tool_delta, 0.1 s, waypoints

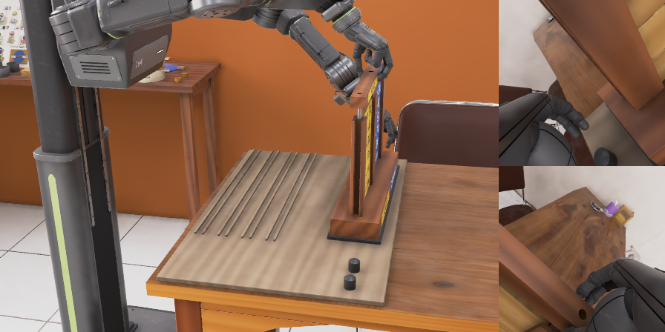R 250 402 1487, 0 100 -2, 96 0 -28, 25, tips 12 19 104, 20 56 105, 5 57 105, -8 36 47, -18 35 42. L 309 648 1730, -1 100 0, -96 -1 28, 46, tips 12 -10 105, 20 -68 105, 5 -69 105, -8 -34 56, -18 -33 50. Base. Camera 1479, -1 38 93, 100 3 0

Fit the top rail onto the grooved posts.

R500500506500500499486t503522494i498487496m501490496r500500500l500500500 L500499500500500500501t500501500i500500500m500501500r500500500l500500499 B500500500
